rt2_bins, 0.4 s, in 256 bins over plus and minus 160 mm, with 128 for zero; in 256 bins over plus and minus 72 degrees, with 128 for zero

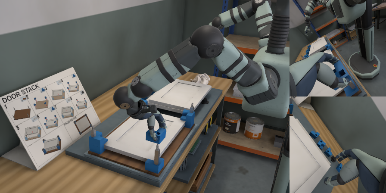R 514 -376 222, 1 0 -100, 99 11 1, 62, tips 12 2 105, 20 77 105, 5 77 105, -8 34 55. L 351 389 187, -39 -1 -92, 0 100 -1, 46, tips 12 -9 104, 20 -68 106, 5 -68 105, -8 -36 47. Base. Camera 19 1209 716, 39 -83 -41, -90 -44 3

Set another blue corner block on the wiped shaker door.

0 128 128 128 128 128 128 59 128 128 128 128 128 128 128 128 128 128 128 128 127 127 122 128 128 129 154 128 128 128 128 128 128 128 128 128 128 128 128 128 128 128
